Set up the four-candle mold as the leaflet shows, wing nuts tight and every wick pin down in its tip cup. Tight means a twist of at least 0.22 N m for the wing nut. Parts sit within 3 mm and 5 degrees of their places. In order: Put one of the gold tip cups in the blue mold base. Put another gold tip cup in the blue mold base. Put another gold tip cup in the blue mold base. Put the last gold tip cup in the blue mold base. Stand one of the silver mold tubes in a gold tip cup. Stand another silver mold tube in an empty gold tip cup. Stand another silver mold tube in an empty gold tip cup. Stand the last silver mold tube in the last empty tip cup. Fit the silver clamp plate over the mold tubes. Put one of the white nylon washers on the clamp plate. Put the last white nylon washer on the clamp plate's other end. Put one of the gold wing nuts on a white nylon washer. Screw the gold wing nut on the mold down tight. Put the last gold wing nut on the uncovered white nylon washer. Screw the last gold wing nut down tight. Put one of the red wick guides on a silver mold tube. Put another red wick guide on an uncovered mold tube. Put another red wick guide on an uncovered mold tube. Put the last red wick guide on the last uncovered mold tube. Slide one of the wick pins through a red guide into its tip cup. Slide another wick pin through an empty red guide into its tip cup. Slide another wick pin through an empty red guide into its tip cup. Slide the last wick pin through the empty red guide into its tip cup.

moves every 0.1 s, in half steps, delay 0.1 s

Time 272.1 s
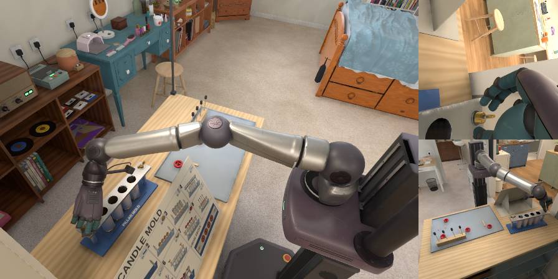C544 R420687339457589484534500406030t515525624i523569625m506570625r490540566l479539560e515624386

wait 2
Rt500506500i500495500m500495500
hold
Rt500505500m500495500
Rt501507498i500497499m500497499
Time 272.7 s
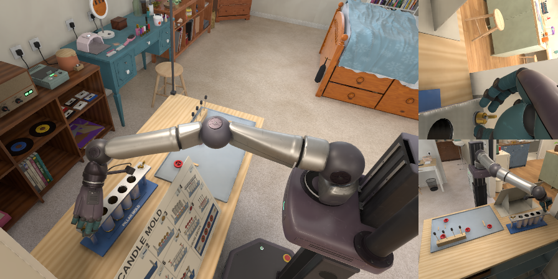C544 R420687339457589484534500406022t515528625i523565626m506566625r490540566l479539560e515624386

Rt500500499i500499500m500499500
Rt500499500
hold
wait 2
R502498500503514493500
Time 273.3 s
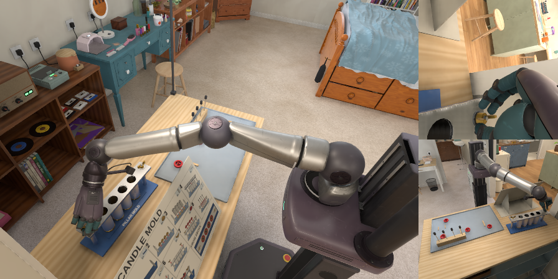C544 R420687339457589484534500406018t515530624i523563625m506564625r490540566l479539560e515624386

R502496498504528485500
R501494496505540479500
R501494496504544477500
R499494496504544477500m500499500
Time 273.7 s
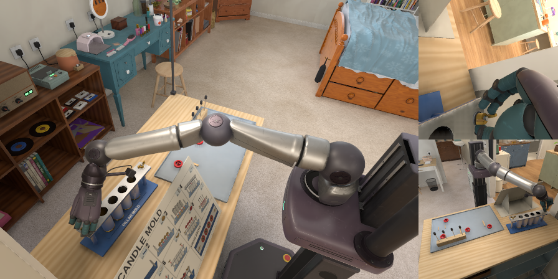C544 R420687339465593494516500401019t515529624i523563625m506564625r490540566l479539560e515621386

R499496496503544477500
R499496496501544478500
R497496496498546476500t501502500
R498496498496546476500
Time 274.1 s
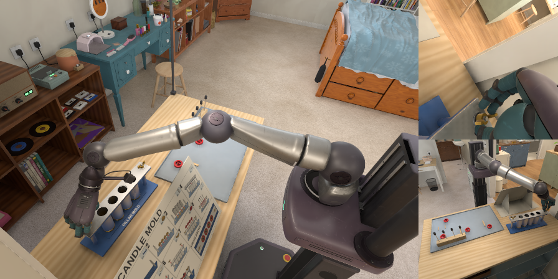C544 R420687339477597502491500400019t515529624i523563625m506564625r490540566l479539560e515618385

R498496498494546477500
R498496500495544481500
R498496500495544483500m500498500
R500496500494544485500
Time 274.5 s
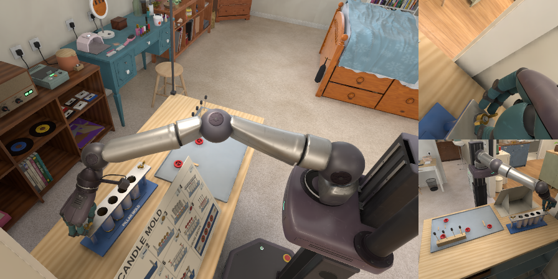C544 R420687338489599503468500405019t515529625i523563625m506564625r490540566l479539560e515616384

R500496500494546485500t501502500
R500498502492546489500m500499499
R500496500494544491500
R500498500495544495500t501502499e508476513
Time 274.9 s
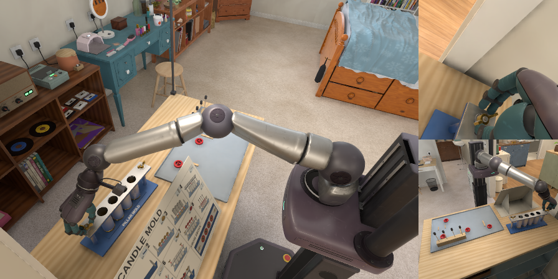C544 R419687338498600501445500417019t515530625i523563625m506564625r490540566l479539560e515613385

R502496500498544498500
R502498500498546500500t502503499
R502496500500546500500
R502498500500544500500
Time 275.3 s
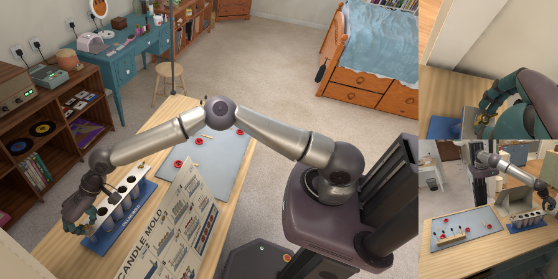C544 R419687338500600500425500433018t515530624i523563625m507564625r490540566l479539560e517607387

R502496500500544500500
R502498500500544500500
R502496500500542500500
R500496500500532502500
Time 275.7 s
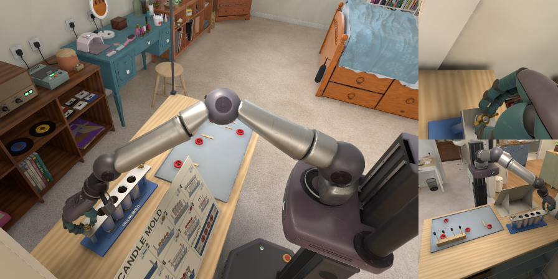C544 R419687338500600500411500454018t515530624i523563625m507563625r490540566l479539560e517598382

hold
hold
hold
Rm500500501
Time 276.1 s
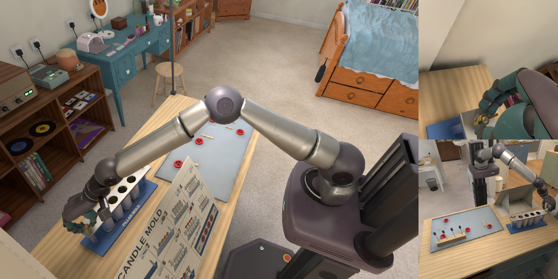C544 R419687338500600500407500464018t515530624i523563625m506563625r490540566l479539560e517593377

hold
R502498502500506500500
R502498500500520500500
R502498500500532500500m500500499
R502498500500538500500
